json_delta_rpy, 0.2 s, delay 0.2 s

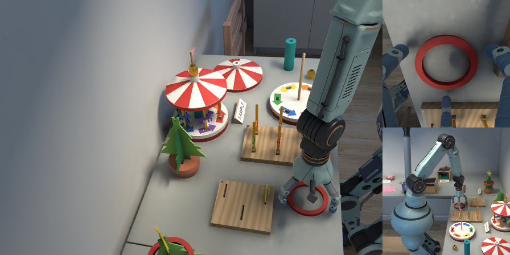R 333 131 26, -1 0 -100, 64 -77 0, 121, tips 0 -68 147, 59 34 147, -59 34 147. Base. Camera 591 633 832, 2 -71 -71, -99 10 -12

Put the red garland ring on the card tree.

{"arm": {"position": {"x": -0.2, "y": 0.0, "z": -0.9}, "grip": 0.70, "thumb": {"thumb_x": 0.0, "thumb_y": 9.5, "thumb_z": 1.0}, "index": {"index_x": -9.6, "index_y": -6.3, "index_z": 1.4}, "middle": {"middle_x": 10.1, "middle_y": -5.8, "middle_z": 1.4}}}
